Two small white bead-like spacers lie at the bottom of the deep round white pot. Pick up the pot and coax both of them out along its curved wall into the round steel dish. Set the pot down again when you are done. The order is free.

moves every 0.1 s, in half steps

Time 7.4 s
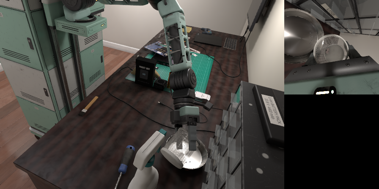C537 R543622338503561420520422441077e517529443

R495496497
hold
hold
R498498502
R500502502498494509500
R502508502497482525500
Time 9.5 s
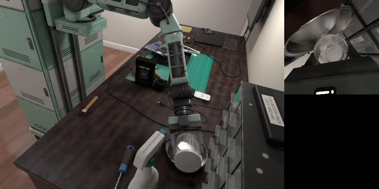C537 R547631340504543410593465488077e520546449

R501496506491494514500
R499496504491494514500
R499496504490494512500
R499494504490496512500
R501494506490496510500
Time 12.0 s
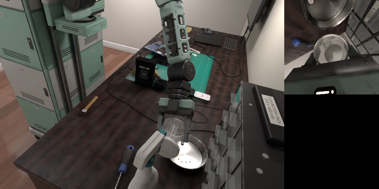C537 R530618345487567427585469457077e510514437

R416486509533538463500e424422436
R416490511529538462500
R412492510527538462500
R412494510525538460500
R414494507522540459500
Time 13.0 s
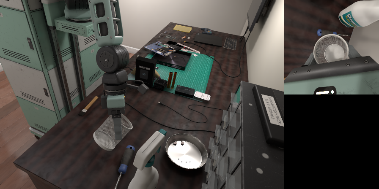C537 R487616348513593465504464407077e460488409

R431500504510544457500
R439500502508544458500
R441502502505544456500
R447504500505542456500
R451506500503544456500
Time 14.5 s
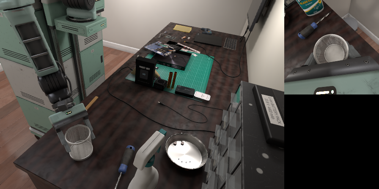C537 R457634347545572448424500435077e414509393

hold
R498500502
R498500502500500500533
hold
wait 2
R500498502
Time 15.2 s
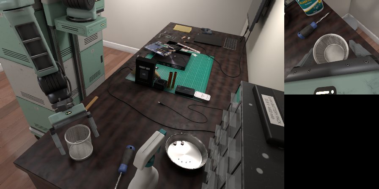C537 R457634347545573448424500435110e414509393

hold
R499496504
R490482512
R480464524
R469440537
R460424547e463426548
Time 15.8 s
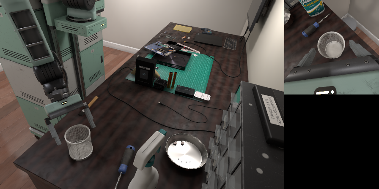C537 R452625352545573448424500435110e411502397

R457414550e457418560
R462414546
R473428536
R481446526
R491470514
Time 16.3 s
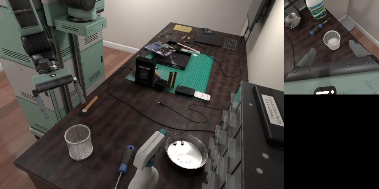C537 R445608361545573448424500435110e404483412

hold
hold
hold
hold
hold
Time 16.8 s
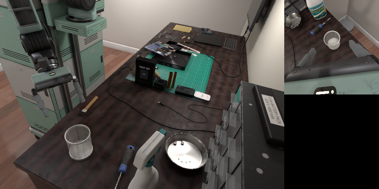C537 R444607362545573448424500435110e404483413

hold
hold
hold
hold
hold
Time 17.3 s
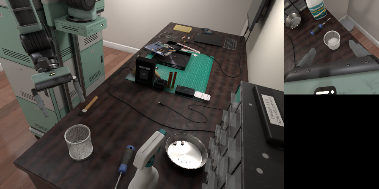C537 R444607362545573448424500435110e404483413

done
